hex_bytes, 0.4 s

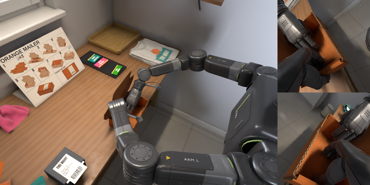R 47 838 649, -8 100 3, -42 -1 -91, 62, tips 15 9 125, 21 86 126, 4 86 125, -12 86 122, -26 84 111. L -6 814 520, -15 97 -19, -35 -24 -91, 21, tips 15 -30 124, 21 -65 125, 4 -67 126, -12 -70 121, -28 -62 109. Base. Camera 856, 8 73 68, 99 -10 0

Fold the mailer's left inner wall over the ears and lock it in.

7FF7FB80180080080060680080080080080080080080080080080080080C7DC81380982680A82A7F2802F4B8067D77ED7F48247F57FE81A7F880081C800800800800800800800
